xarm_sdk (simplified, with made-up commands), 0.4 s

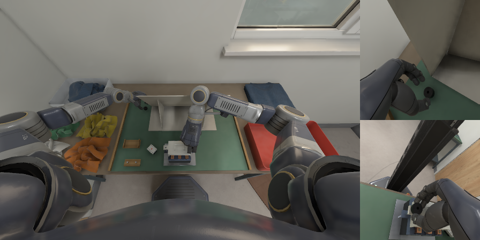R 294 -62 942, -2 -4 -100, -95 30 1, 18, tips 15 31 124, 24 66 126, 6 63 125, -10 42 56, -22 41 51. L 600 235 854, 4 -3 -100, -87 49 -5, 36, tips 15 -21 124, 24 -72 125, 6 -72 125, -10 -41 66, -22 -39 59. Base. Head 0 58. Camera 102 1 1473, 53 0 -85, 0 -100 0
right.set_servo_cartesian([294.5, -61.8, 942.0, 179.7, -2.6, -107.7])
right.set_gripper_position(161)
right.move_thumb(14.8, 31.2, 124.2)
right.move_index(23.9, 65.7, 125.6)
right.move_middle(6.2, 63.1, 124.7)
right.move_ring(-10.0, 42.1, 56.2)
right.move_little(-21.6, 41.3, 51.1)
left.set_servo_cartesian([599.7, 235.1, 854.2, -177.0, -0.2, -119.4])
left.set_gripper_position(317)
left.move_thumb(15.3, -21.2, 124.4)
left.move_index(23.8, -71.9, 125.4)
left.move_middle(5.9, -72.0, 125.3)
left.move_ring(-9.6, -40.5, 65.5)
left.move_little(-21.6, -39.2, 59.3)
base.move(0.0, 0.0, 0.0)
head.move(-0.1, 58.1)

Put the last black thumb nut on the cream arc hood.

right.set_servo_cartesian([295.6, -62.1, 942.0, 179.8, -2.5, -107.8])
right.set_gripper_position(33)
right.move_thumb(15.9, 40.0, 121.8)
right.move_index(22.9, 59.6, 123.3)
right.move_middle(6.1, 58.7, 123.0)
right.move_ring(-10.2, 42.3, 55.8)
right.move_little(-21.0, 40.7, 51.7)
left.set_servo_cartesian([599.6, 234.7, 834.4, -177.1, -0.2, -119.4])
left.set_gripper_position(312)
left.move_thumb(15.1, -20.7, 124.4)
left.move_index(23.9, -72.0, 125.5)
left.move_middle(6.0, -72.1, 125.4)
left.move_ring(-9.6, -40.8, 65.0)
left.move_little(-21.5, -39.2, 59.3)
base.move(-0.1, 0.0, 0.0)
